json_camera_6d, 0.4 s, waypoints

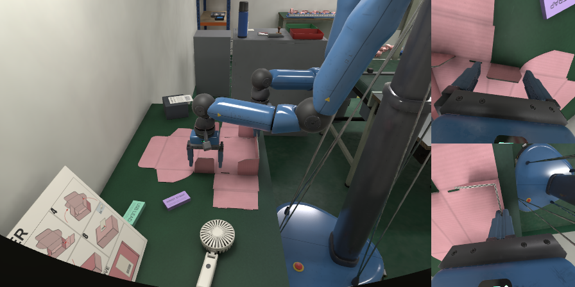R 165 -44 1088, 1 83 56, 100 4 -7, 2. L -35 68 961, 0 83 57, -100 -4 7, 93. Base. Camera 648, -1 -83 -56
{"right": {"position": [0.165, -0.044, 1.088], "rotation": [0.080, -0.555, 0.828, 0.997, 0.039, -0.070], "gripper": 0.002}, "left": {"position": [-0.035, 0.068, 0.961], "rotation": [-0.078, 0.564, -0.822, -0.997, -0.041, 0.066], "gripper": 0.093}, "base": [0.000, 0.000, 0.000]}

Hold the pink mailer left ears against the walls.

{"right": {"position": [0.165, -0.037, 1.094], "rotation": [0.080, -0.555, 0.828, 0.997, 0.036, -0.072], "gripper": 0.000}, "left": {"position": [-0.021, 0.073, 0.965], "rotation": [-0.081, 0.562, -0.824, -0.997, -0.043, 0.069], "gripper": 0.093}, "base": [0.000, 0.000, 0.000]}
